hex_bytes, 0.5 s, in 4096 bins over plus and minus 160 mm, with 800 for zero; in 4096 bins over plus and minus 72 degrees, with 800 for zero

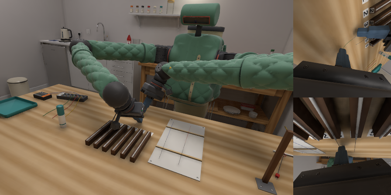R -7 360 588, 40 76 52, -90 21 38, 0. L 10 352 673, -41 88 -25, -77 -48 -43, 0. Camera 382, 3 39 92, 100 -7 0

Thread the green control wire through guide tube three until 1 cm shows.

8027FD8007D58027D5FFC8457AA7CE7D47B691FFFF
